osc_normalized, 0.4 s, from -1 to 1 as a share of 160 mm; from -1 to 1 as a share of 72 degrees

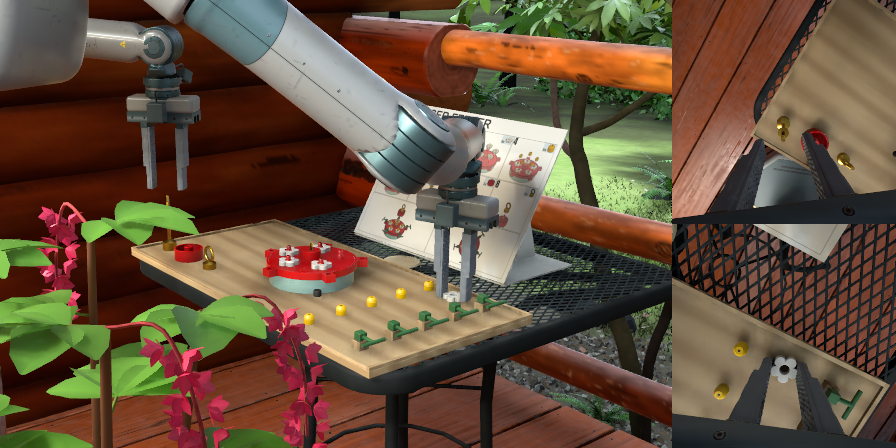R 588 -458 756, 0 0 -100, -7 -100 0, 32. L 571 131 876, 0 0 -100, 31 -95 0, 49. Camera -816 -1031 1292, 84 48 -27, 50 -87 0

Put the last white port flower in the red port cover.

[0.001, 0.011, 0.071, 0.000, 0.000, 0.000, 0.68, 0.000, 0.000, 0.000, 0.000, 0.000, 0.000, 0.23]
